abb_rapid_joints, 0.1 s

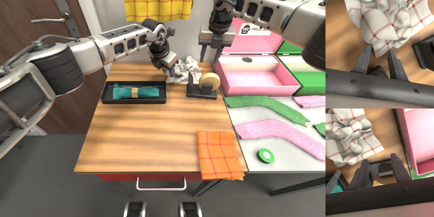R joints 90 17 -93 44 -91 83 35, 625 -184 917, 9 -2 -100, -14 -99 0, 44. L joints 78 1 -85 43 -101 63 -3, 624 -26 856, 27 -27 -93, -70 -71 0, 35. Torso joints 383. Base. Head 0 52. Camera 115 0 1249, 62 0 -79, 0 -100 0
T_ROB_R: MoveAbsJ [90.0,17.4,-93.4,44.1,-90.7,83.4,34.8], vmax, fine, tool0;
T_ROB_R: g_MoveTo 43.5;
T_ROB_L: MoveAbsJ [78.4,0.9,-84.9,43.1,-100.6,62.6,-2.7], vmax, fine, tool0;
T_ROB_L: g_MoveTo 34.8;
Set_torso [383.2];
Set_base [0.0,0.0,0.0];
Set_head [0.0,52.0];

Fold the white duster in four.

T_ROB_R: MoveAbsJ [90.0,17.7,-93.4,44.7,-90.7,83.4,35.0], vmax, fine, tool0;
T_ROB_L: MoveAbsJ [78.0,-0.7,-84.7,40.1,-100.0,62.5,-4.2], vmax, fine, tool0;
T_ROB_L: g_MoveTo 27.9;
